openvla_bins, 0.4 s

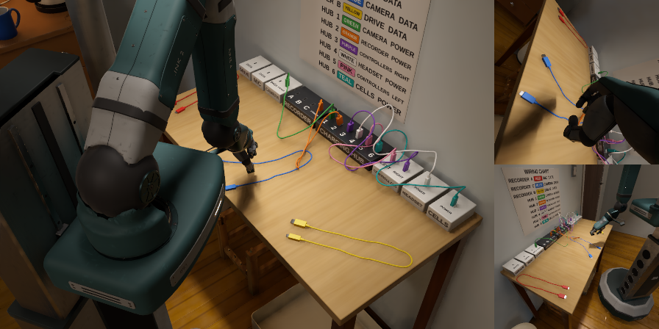R 16 -3 1194, 39 68 63, 1 -68 73, 10, tips 18 29 106, 18 65 107, 6 43 74. Base. Camera 897, -5 -73 -68

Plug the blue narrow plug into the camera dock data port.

129 128 128 128 128 128 26 128 128 128 128 128 128 128 128 128 128 128 143
